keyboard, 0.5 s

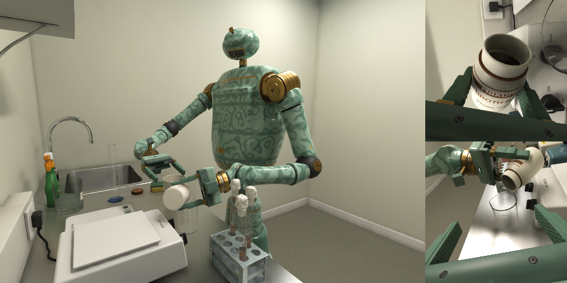R -161 248 784, 66 32 -68, -72 0 -70, 109. L -101 257 612, -93 18 -33, 25 95 -20, 61. Camera 406, 0 15 99, 100 0 0

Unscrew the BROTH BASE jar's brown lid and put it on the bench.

L> d2 w1 x10
